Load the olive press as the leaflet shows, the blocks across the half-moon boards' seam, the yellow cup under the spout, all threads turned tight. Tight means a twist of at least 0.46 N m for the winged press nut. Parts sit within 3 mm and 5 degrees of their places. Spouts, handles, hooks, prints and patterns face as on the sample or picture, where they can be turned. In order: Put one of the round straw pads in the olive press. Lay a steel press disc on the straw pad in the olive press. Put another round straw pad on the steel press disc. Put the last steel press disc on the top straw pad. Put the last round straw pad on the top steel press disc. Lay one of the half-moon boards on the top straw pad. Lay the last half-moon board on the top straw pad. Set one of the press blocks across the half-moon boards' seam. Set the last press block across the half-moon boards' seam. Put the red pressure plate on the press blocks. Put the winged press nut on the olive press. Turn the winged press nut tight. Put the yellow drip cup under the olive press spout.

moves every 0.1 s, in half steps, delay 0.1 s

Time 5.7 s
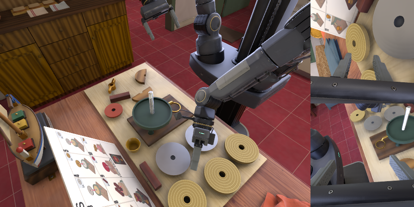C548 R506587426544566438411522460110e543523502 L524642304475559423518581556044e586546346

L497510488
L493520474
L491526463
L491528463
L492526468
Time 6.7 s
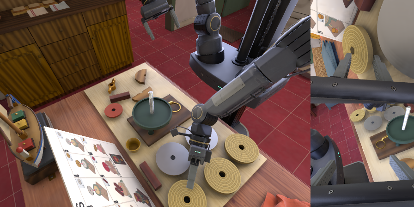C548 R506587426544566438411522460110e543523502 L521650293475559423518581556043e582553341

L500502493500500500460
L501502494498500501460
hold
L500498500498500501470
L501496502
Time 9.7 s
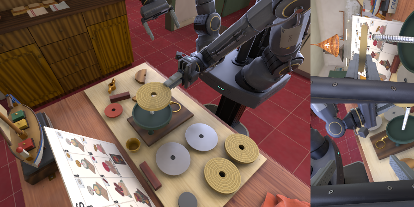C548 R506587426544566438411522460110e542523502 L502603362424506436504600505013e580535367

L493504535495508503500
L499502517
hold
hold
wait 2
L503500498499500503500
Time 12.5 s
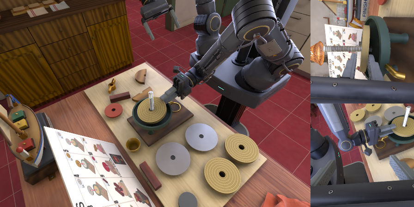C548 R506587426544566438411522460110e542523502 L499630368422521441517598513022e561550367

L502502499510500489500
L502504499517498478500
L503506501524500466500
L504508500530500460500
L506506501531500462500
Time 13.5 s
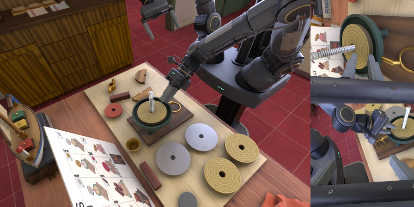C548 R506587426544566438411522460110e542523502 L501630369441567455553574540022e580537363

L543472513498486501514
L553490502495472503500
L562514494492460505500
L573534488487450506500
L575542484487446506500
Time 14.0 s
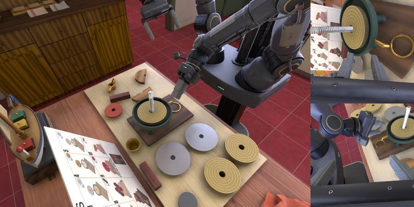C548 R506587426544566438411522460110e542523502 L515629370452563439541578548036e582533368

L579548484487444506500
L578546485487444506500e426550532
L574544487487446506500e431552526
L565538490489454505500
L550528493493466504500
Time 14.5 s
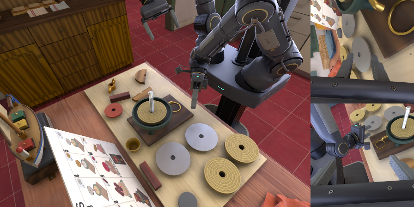C548 R505587426544566438411522460110e542523502 L534641366485553416511585552036e564543376

L531516497495478503500
L516508499
hold
hold
hold
L502502492
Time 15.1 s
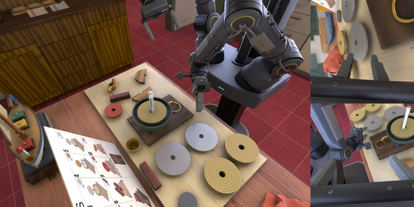C548 R506587426544566438411522460110e542523502 L540644366496550413502587550036e558548379

L501508483
L500516469
L500522458
L500524455
L501522460
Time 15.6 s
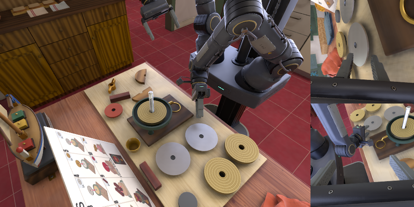C548 R505587426544566438411522460110e542523502 L539648358496550413502587550036e558550376

L500516469
L501508478
L501502487
L503502489500498500500
L504502491500498500465
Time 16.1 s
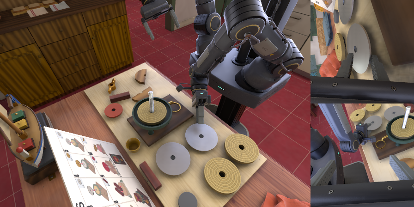C548 R506587427544566438411522460110e543523502 L539651353496550414502587550035e558552372

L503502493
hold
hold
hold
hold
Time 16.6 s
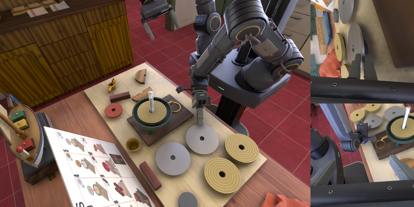C548 R505587426544566438411522460110e542523502 L539651352497550413502587550006e558552371

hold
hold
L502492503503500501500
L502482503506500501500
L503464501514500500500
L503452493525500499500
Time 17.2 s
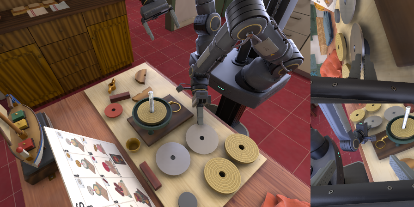C548 R506587426544566438411522460110e542523502 L539649352496550414502586550005e559550371

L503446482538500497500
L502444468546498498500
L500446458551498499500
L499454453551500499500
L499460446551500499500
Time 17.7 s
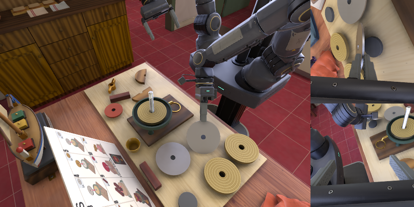C548 R506587426544566438411522460110e542523502 L539636346498577436503564577004e588534359

L497468443550500497500
L497476443550500497500
L499484446547500499500
L501492457535500499500
L500498474523500500510
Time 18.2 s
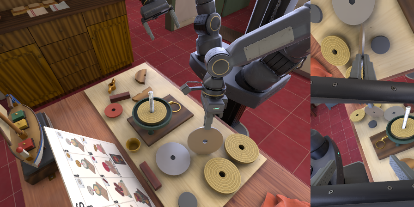C548 R506587426544566438411522460110e542523502 L538627332499597478504522597004e608533350

L501502487
hold
hold
hold
hold
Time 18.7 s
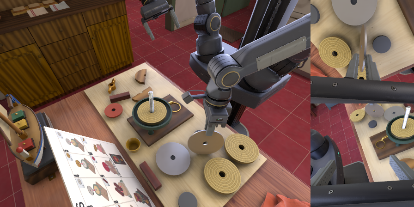C548 R506587426544566438411522460110e542523502 L538627328499599488504512599014e609536347

hold
L503508501
L502518499
L501524497
L502522499
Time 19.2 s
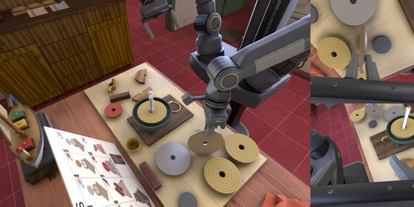C548 R506587426544566438411522460110e542523502 L538629328499599488504512599014e608536347

L503514501
L503502501500500500486
hold
L500498500
hold
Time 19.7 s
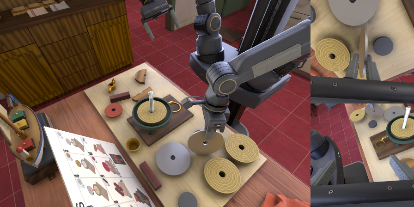C548 R506587426544566438411522460110e542523502 L538632328500599488504512599013e607537346

hold
hold
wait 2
L502492503500500500500
L501484502496500500500
L501464497488502503500
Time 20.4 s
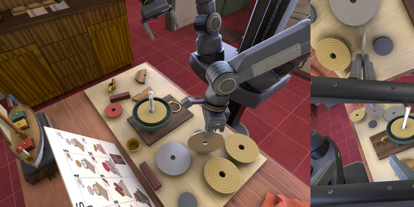C548 R506587426544566439411522460110e542523502 L538632328500599487504513599004e607537346

L500450496480504505500
L496442498475508509500
L490442504471514511500
L483452511472516512500
L475460520472516515500
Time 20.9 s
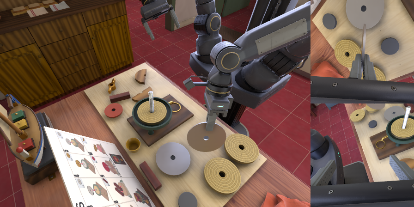C548 R506587426544566439411522460110e543523502 L537619328491594467510534594004e612531353

L469464526472518515500
L467466530472518515500
L466468533472518515500
L465468534472518515500
L466468533472518515500
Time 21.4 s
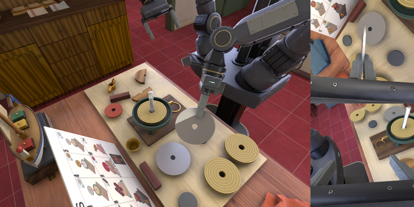C548 R506587426544566438411522460110e542523502 L528611335472580447518559579004e613527360

L466470533472518515500
L466470536470518516500
L466472536470516516500
L464480537470518516500
L464488537472518515500
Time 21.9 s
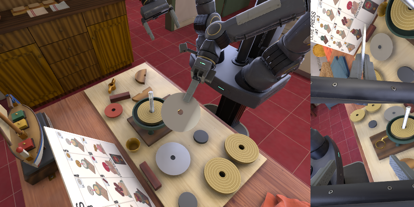C548 R506587426544566438411522460110e542523502 L518603344452558434519580557004e609526362

L464496537472518515500
L465502538472518515500e437520494
L466504540470518516500
L464504541470518516500
L464502541472518515500
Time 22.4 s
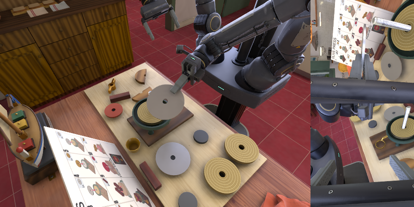C548 R506587426544566438411522460110e542523502 L507604354434532432514594531004e594530362

L464502541472516515500
L468502539472516515500
L471502537475516513500
L481500526482510509500
L489500516488506507500
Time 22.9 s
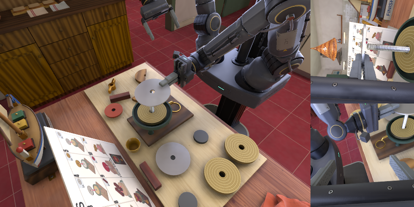C548 R505587426544566438411522460110e543523502 L498605364422508438505600506004e576538365

L497498507
hold
hold
L503496501
hold
L503498501498500504500
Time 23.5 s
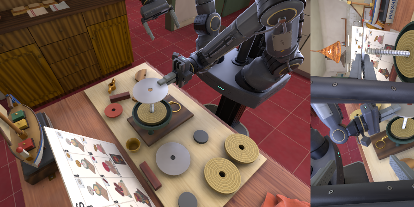C548 R506587426544566438411522460110e543523502 L497606366421505439503600503004e573540366

L503502501
L503504501
L503506501497502502500
L503514501
L503524501500500500500
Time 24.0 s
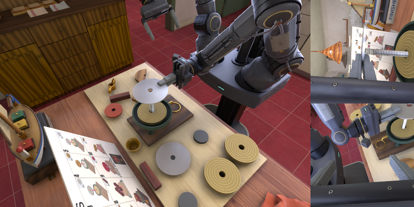C548 R506587426544566438411522460110e542523502 L497608366420503440502600501004e571541366

L503538501502498499500
L502550499503500498500
L502560499504500495500
L503564498506500494500
L503560501504500495500
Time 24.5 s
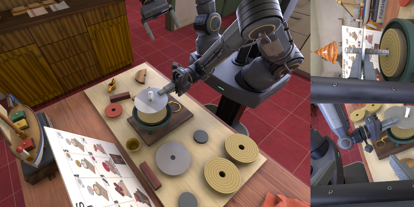C548 R506587426544566438411522460110e543523502 L497621366421508439506600505004e564548366

L503548501502500496500
L503532501
L503514501502500499510
L503504501500500500509
hold
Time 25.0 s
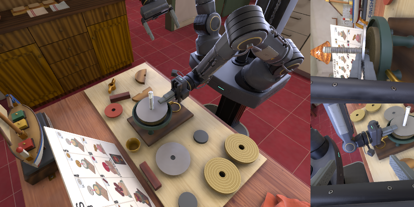C548 R506587426544566438411522460110e543523502 L497631366421513440510599508004e558556365

hold
hold
hold
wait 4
L504498502502500496500
L508498505506500491500
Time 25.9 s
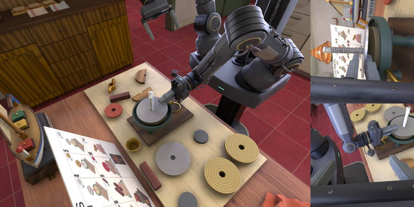C548 R506587426544566438411522460110e543523502 L497631366421512440509599507013e558556365

L514498508512500485500
L519500512516500481500
L521500515517500478500
L521498515516500481500
L521494515510500486500
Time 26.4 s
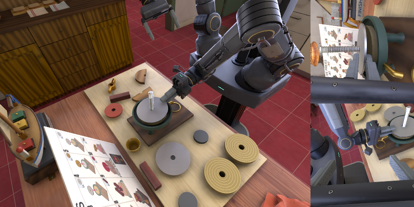C548 R506587426544566438411522460110e543523502 L500631368424530442524596518013e564549363

L524488516505500492500
L534478517502498496500
L547474515502492499531
L568482503503482501500
L588496485504470500500
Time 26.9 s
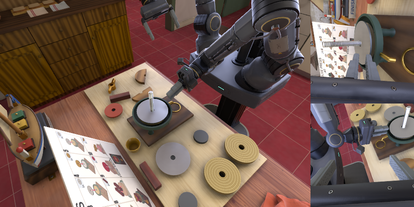C548 R506587426544566438411522460110e542523502 L508627372428538442530592524013e571542365

L605516465505458497500
L615530454507450496500
L622538450507446496500
L622538450505444497500e481526484
L625538451507444496500e485528476
